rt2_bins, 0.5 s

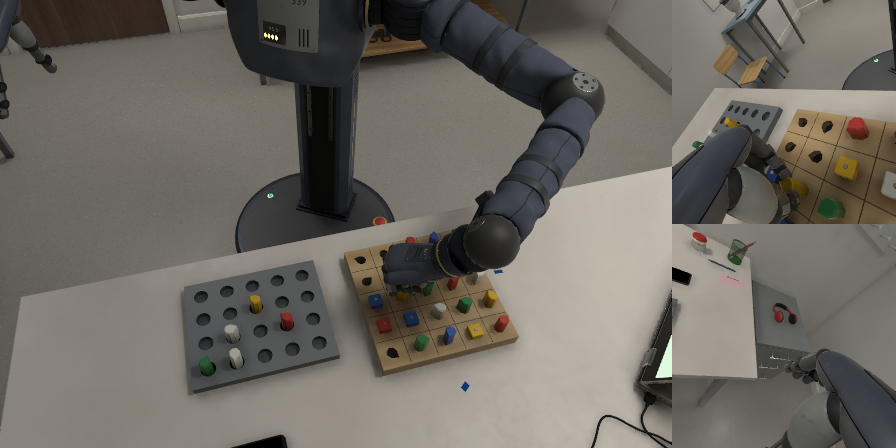R 475 -294 1062, 0 0 -100, 100 0 0, 96, tips 15 -12 123, 21 106 124, 4 106 125, -13 107 122, -28 104 102. L 481 332 802, 1 1 -100, 8 100 1, 5, tips 15 -31 124, 16 -58 125, 7 -45 63, -10 -42 56, -22 -42 51. Camera 944 346 1526, -60 -18 -78, -30 96 1

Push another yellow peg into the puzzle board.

0 128 128 128 128 128 128 0 128 128 128 128 128 128 128 128 128 128 128 128 128 128 128 128 128 120 128 128 128 255 128 128 128 128 128 128 128 128 128 128 128 128 128 128 128
